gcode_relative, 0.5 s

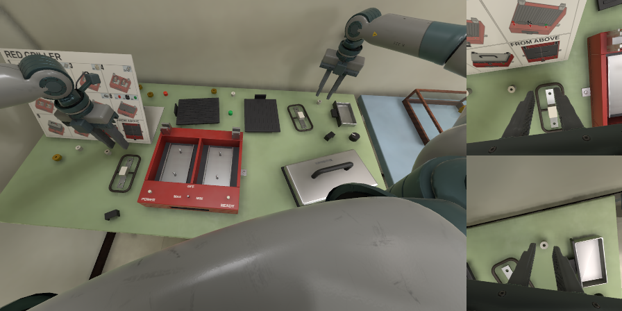R 558 -572 54, 0 0 -100, -69 -72 0, 33. L 549 241 80, -1 -1 -100, -39 -92 1, 38. Base. Camera 118 -22 589, 46 -15 -87, -32 -95 0

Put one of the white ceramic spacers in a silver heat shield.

T1 G91 G1 X-0.1 Y0.3 Z0.3
T2 G91 G1 X29.1 Y59.3 Z-24.2 A-0.6 B-0.2 C-0.2 S33.3
